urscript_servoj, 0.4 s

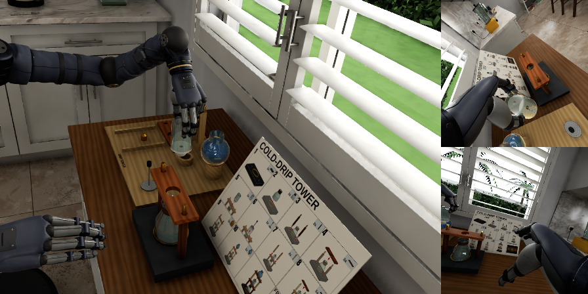R joints 67 66 -61 112 -93 25 -160, 579 -166 1040, 30 61 -73, 77 31 57, 96, tips 15 -12 123, 21 106 124, 4 106 125, -13 107 122, -28 104 102. L joints 66 51 -33 89 82 -90 -17, 584 307 1019, 1 1 -100, -71 70 0, 51, tips 15 -14 124, 24 -80 125, 6 -80 125, -10 -42 56, -22 -42 51. Torso joints 614. Base. Camera 916 -548 1562, -21 81 -55, 94 31 10
servoj([1.1629, 1.1549, -1.0608, 1.9510, -1.6268, 0.4292, -2.7899]) # right
rq_move(0) # right
set_thumb([0.015, -0.012, 0.123]) # right
set_index([0.021, 0.106, 0.124]) # right
set_middle([0.004, 0.106, 0.125]) # right
set_ring([-0.013, 0.107, 0.122]) # right
set_little([-0.028, 0.104, 0.102]) # right
servoj([1.1445, 0.8861, -0.5785, 1.5460, 1.4272, -1.5732, -0.3046]) # left
rq_move(119) # left
set_thumb([0.015, -0.014, 0.124]) # left
set_index([0.024, -0.080, 0.125]) # left
set_middle([0.006, -0.080, 0.125]) # left
set_ring([-0.010, -0.042, 0.056]) # left
set_little([-0.022, -0.042, 0.051]) # left
set_torso([0.614])
set_base([0.000, 0.000, 0.0000])

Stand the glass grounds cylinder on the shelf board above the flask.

servoj([1.1623, 1.1556, -1.0605, 1.9512, -1.6248, 0.4284, -2.7914]) # right
servoj([1.3168, 0.6740, -0.6709, 1.5079, 1.2952, -1.6278, -0.0896]) # left
rq_move(158) # left
set_thumb([0.016, -0.031, 0.122]) # left
set_index([0.023, -0.071, 0.124]) # left
set_middle([0.006, -0.071, 0.123]) # left
